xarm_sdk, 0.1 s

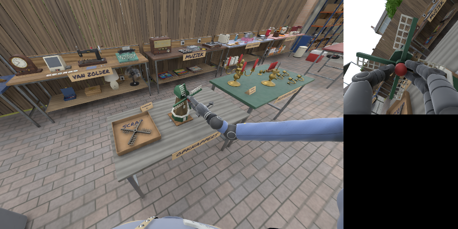R 834 -105 276, 86 51 -1, 26 -45 -85, 23, tips 0 -26 177, 15 20 179, -15 19 179. Base. Camera 139 -3 767, 73 4 -68, 5 -100 0
arm.set_servo_cartesian([834.3, -105.5, 275.7, -90.4, -31.3, -59.2])
arm.set_gripper_position(128)
arm.move_thumb(0.0, -25.8, 177.0)
arm.move_index(15.2, 19.9, 178.6)
arm.move_middle(-15.2, 19.3, 178.8)
base.move(0.0, 0.0, 0.0)

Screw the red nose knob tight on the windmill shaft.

arm.set_servo_cartesian([834.2, -105.0, 276.1, -90.4, -31.2, -59.2])
arm.set_gripper_position(23)
arm.move_thumb(0.0, -6.6, 170.0)
arm.move_index(15.2, 5.2, 173.1)
arm.move_middle(-15.2, 7.5, 173.7)
